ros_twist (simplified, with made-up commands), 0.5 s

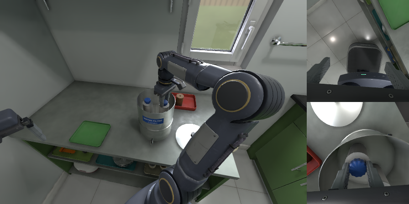R 338 -415 232, 0 0 -100, -9 100 0, 32. L 429 122 312, 0 0 -100, 0 -100 0, 110. Base. Head -43 42. Camera 33 -57 653, 55 -50 -67, -68 -74 0

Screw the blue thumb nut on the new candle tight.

right_twist: {linear: {x: 0.001, y: 0.000, z: 0.000}, angular: {x: 0.00, y: -0.01, z: -0.32}}
right_gripper: {position: 0.022}
left_twist: {linear: {x: 0.001, y: 0.000, z: 0.000}, angular: {x: 0.00, y: 0.00, z: 0.00}}
left_gripper: {position: 0.110}
cmd_vel: {linear: {x: 0.000, y: 0.000}, angular: {z: 0.000}}
head: {pan: 0.00, tilt: 0.00}
